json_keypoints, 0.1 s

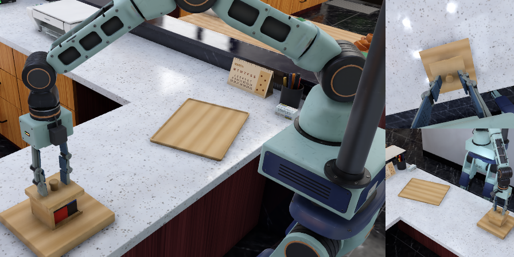R 473 447 131, 0 0 -100, 1 -100 0, 50. Base. Camera -278 881 793, 53 -67 -52, -75 -65 7
{"arm": {"points": [473.1, 447.1, 250.8, 472.9, 481.9, 130.8, 473.8, 412.0, 130.9]}, "base": [0.0, 0.0, 0.000]}

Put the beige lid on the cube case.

{"arm": {"points": [473.1, 447.1, 252.8, 472.9, 481.9, 132.8, 473.8, 412.0, 132.9]}, "base": [-0.2, -0.2, 0.000]}
